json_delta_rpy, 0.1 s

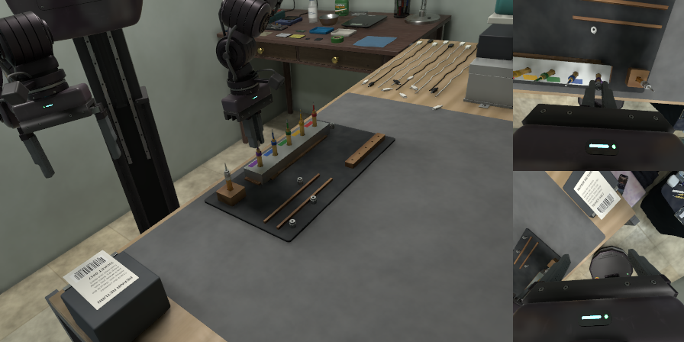R 460 -53 220, 16 7 -99, -16 -98 -10, 110. L 345 291 103, 7 4 -100, 51 -86 0, 12. Base. Camera 1133 91 539, -82 20 -54, 31 94 -13

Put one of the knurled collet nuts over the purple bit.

{"left": {"position": {"x": -0.9, "y": 0.0, "z": -1.7}, "rotation": {"roll": 1.1, "pitch": -1.8, "yaw": 0.0}, "grip": 0.00}}
